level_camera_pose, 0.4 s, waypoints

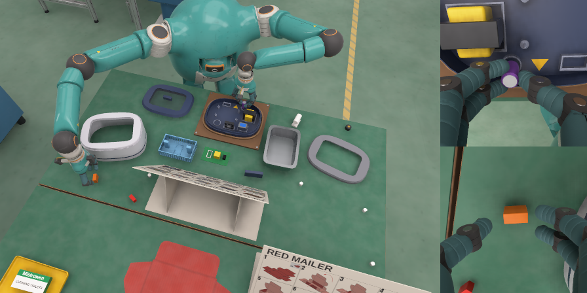R -478 1052 510, 0 100 1, -10 -1 100, 43, tips 0 -30 145, 12 29 147, -12 30 146. L 105 1040 852, 2 100 0, -93 2 35, 7, tips 0 12 146, 12 -12 146, -12 -13 147. Base. Camera 1100, 0 86 52, 100 0 0
R381763378500600501490499600043t500500500i500500500m500500500 L526760463502600500407502535007t500500500i500500500m500500500 B500500500

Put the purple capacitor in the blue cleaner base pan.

R381763377500600501490499600042i500501500 L526763463504600500407504535000t500491497i500505498m500510496
